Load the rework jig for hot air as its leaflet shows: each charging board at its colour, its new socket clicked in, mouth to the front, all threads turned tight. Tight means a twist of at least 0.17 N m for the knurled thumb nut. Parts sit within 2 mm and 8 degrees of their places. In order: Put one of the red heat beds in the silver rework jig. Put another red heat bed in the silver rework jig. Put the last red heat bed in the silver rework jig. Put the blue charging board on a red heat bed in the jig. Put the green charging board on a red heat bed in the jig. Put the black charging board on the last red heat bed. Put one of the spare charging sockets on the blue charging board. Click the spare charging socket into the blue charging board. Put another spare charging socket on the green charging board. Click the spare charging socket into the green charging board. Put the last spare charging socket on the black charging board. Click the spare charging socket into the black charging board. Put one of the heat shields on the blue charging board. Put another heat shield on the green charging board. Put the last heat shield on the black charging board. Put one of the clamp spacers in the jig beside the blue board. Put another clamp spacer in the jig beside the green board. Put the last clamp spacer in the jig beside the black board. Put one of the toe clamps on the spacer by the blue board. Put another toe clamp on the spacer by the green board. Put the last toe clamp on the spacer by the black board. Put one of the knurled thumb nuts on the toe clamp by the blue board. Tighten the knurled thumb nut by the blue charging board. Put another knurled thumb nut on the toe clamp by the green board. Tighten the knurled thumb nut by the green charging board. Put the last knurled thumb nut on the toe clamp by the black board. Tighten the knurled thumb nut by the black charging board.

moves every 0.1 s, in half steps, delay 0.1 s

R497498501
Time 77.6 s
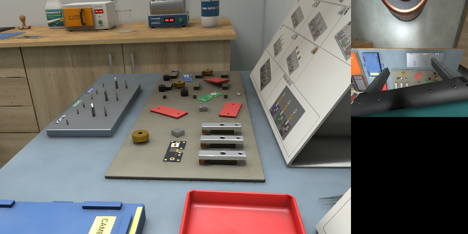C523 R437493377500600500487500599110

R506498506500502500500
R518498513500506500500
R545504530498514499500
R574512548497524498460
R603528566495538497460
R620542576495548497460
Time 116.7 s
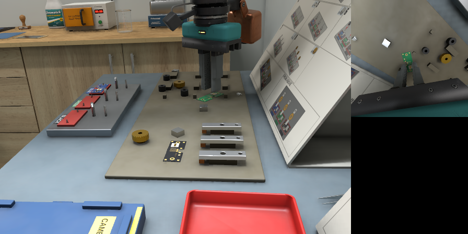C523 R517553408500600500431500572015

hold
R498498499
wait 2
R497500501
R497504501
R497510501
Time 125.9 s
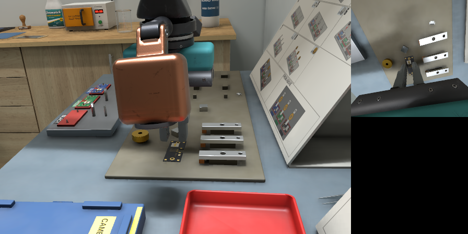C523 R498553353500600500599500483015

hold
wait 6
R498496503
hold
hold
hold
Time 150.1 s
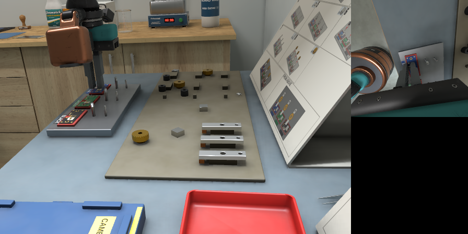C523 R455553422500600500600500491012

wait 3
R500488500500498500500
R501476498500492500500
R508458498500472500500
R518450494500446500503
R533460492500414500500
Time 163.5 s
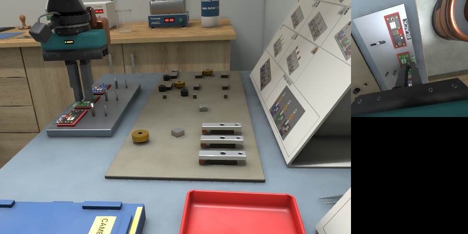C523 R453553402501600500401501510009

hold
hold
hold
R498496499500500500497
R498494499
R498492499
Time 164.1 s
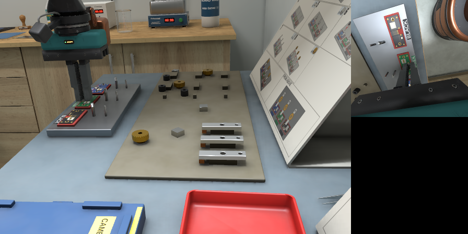C523 R453553402501600500401501510007

R497492501
hold
hold
R500496500
hold
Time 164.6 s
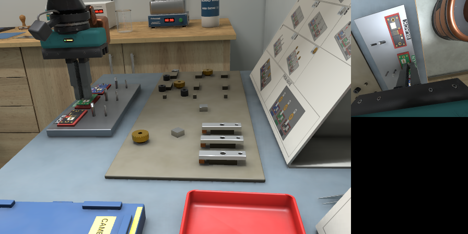C523 R453552402501600500401501510007

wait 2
R497500501
R497502501
R498504499
hold
R498502499
R497500501500500500505
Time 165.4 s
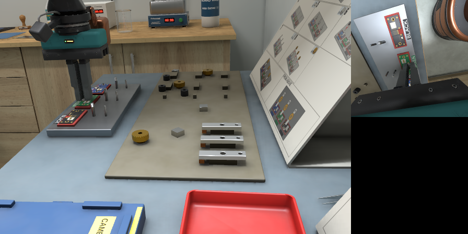C523 R453552402501600500401501510007

R497498501
hold
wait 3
R498488499
R501474498
R514458492500494500500
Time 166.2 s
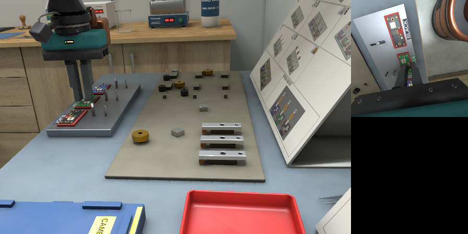C523 R453553402500600500401500510012

R534450483500484500500
R568460466500468500500
R596476451500452500503
R618492441500436500500
R631496435500424500500
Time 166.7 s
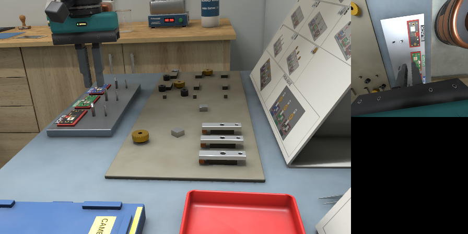C523 R463545398500600500400500495015

R637498434500418500500
R638498432498418499500
R638500432498418499500
R635500433498418499500
R634508435498422499500
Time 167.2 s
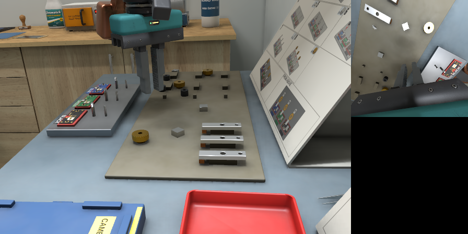C523 R492545384500600501419500441015

R628518438498430499500
R606532450498446499500
R578540461498460499500
R543536480
R520524491499490497500
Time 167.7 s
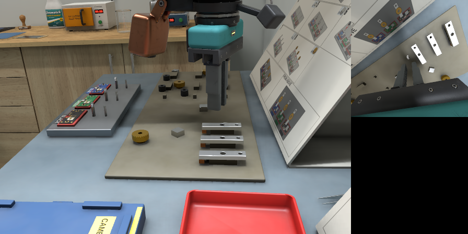C523 R517550372499600500456500410015

R504512498
hold
R499500502500500500500
R499498502
hold
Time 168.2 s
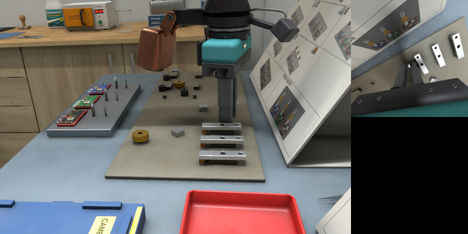C523 R519553371500600500460500409015

hold
hold
hold
hold
R498496503
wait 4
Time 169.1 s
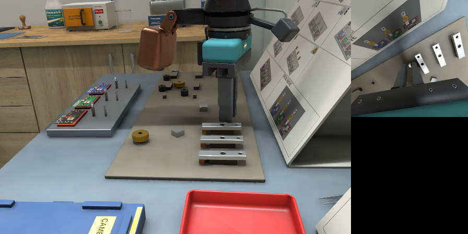C523 R520553371500600500460500408015

R497504501
R497510501
R497516501
R497514501
R497510501
hold
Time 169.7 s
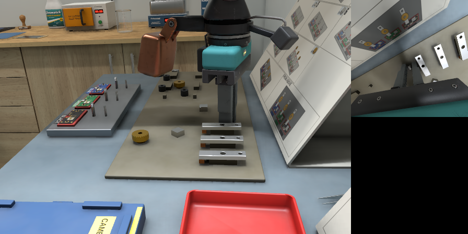C523 R519556371500600500460500408015

hold
R499500502500500500497
hold
R499500502500500500497
hold
R499500502500500500497
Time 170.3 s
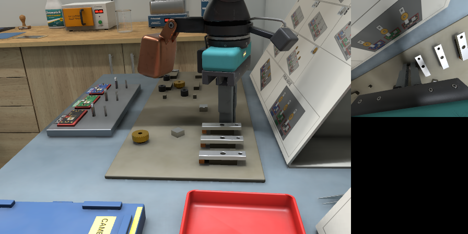C523 R519556371500600500460500408008

hold
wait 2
R496488502500504500500
R494474501500512500500
R489450503500536500500
R481434505501564498500
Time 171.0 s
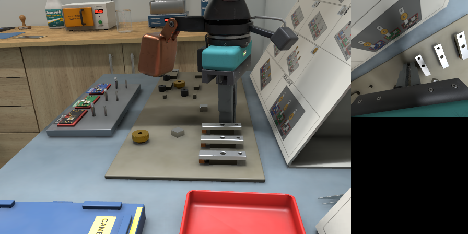C523 R519555371500600500458500409007

R468438506501594498500
R457456509500614500500
R445476509500626500500
R436488512500630500500
R423494514500632500500
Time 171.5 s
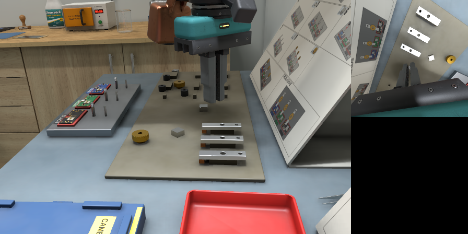C523 R513545372500600500411500454007

R415496516500632500500
R411496515500632500500
R408496516501632498500
R408496516501632498500
R406496515500632500500
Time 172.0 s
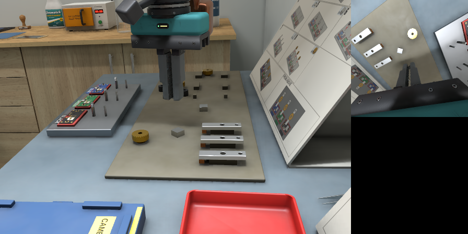C523 R496545375500600500412500548007

R408496516502632501500
R408496516502632501500
R408498516500634500500
R408498516500632500500
R409498514500632500500
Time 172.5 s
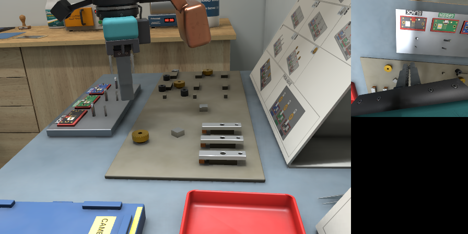C523 R477545378500600501491499600007

R411496515500632500500
R419496514499632502500
R428498514499632502500
R440504510499632502500
R450510509500628500500
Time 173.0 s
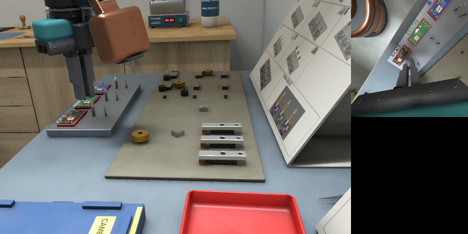C523 R459545381500600500577500564007

R464522506500608500500
R474530505500584500500
R485532502501552503500
R492526502
R496514500
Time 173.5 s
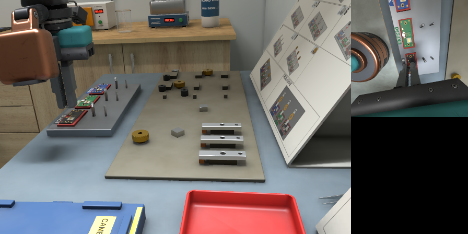C523 R451549382501600500600499494007

hold
hold
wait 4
R499500502
R500504500
R500506500
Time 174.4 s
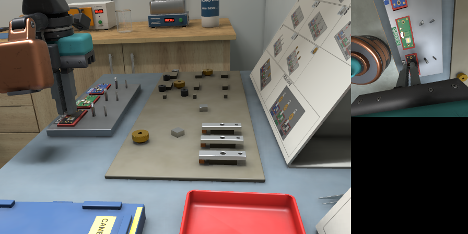C523 R451551382500600500600500491007

R498506499
R497504501
hold
hold
R498500499498502499505
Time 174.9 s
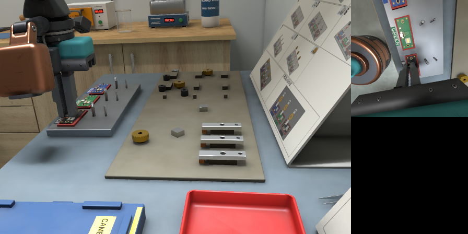C523 R451553382500600500600500491007

hold
hold
hold
R497496501
R497490501
R498488499
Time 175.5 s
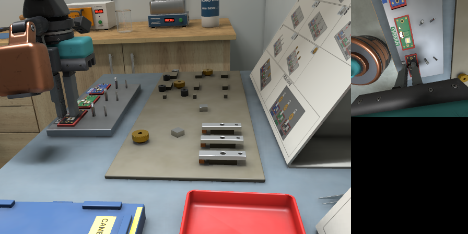C523 R451553382500600500599500490012

R499490494
R499494494
hold
hold
R498498499500500500488
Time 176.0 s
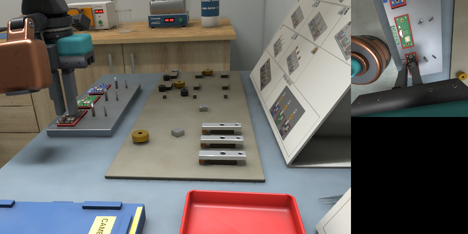C523 R451551382500600500599500490012

hold
hold
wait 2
R497500501
R497504501
R497508501
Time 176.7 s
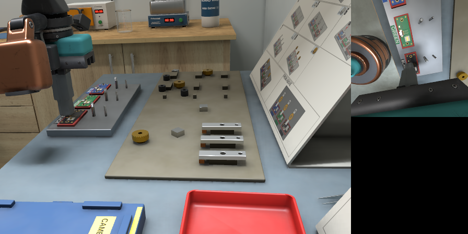C523 R451552381500600500600500490000

R497510501
R498512499
R500516500
hold
R499516502
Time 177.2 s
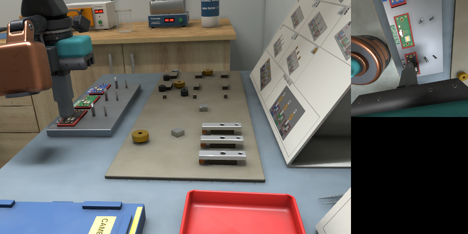C523 R451552381500600500600500490000

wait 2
R497508501
R497500501
R497496501
R497492501
R498492503
